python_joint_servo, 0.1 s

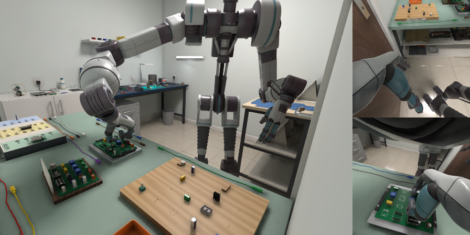R joints 52 60 -67 84 92 -103 -111, 462 -487 41, -17 -30 -94, -76 64 -7, 5, tips 24 40 133, 26 76 136, 9 54 87. L joints -22 19 5 138 38 -91 10, 256 187 50, -40 -26 -88, -91 25 34, 119, tips 21 14 152, 30 -130 154, 6 -130 154. Torso joints 569. Base. Camera 1132 -182 376, -95 -8 -31, -9 100 2
right.servo_j([0.911, 1.040, -1.169, 1.458, 1.607, -1.795, -1.936])
right.gripper.move(0.005)
right.move_thumb(0.024, 0.040, 0.133)
right.move_index(0.026, 0.076, 0.136)
right.move_middle(0.009, 0.054, 0.087)
left.servo_j([-0.377, 0.326, 0.081, 2.417, 0.655, -1.591, 0.170])
left.gripper.move(0.119)
left.move_thumb(0.021, 0.014, 0.152)
left.move_index(0.030, -0.130, 0.154)
left.move_middle(0.006, -0.130, 0.154)
torso.move(0.569)
base.move(0.000, 0.000, 0.000)

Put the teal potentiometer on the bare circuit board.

right.servo_j([0.924, 1.038, -1.159, 1.464, 1.616, -1.806, -1.930])
right.gripper.move(0.006)
right.move_thumb(0.024, 0.039, 0.133)
right.move_index(0.026, 0.077, 0.135)
right.move_middle(0.009, 0.054, 0.091)
left.move_thumb(0.021, 0.013, 0.152)
